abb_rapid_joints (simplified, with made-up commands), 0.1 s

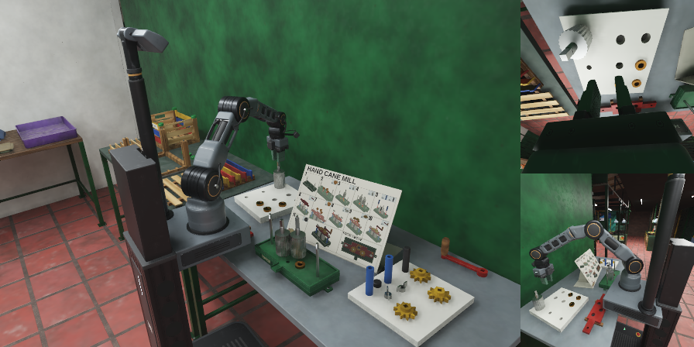R joints -28 42 76 0 62 22, 545 255 213, -1 -1 -100, 10 -99 1, 26. Torso joints 577. Base. Camera -403 -1252 918, 45 80 -40, 85 -51 -7
MoveAbsJ [-27.9,42.1,76.2,-0.4,62.3,22.4], v10, fine, tool0;
g_MoveTo 25.9;
Set_torso [577.2];
Set_base [0.0,0.0,0.0];

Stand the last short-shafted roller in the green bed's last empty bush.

MoveAbsJ [-30.2,51.8,59.6,0.2,69.1,25.9], v800, fine, tool0;
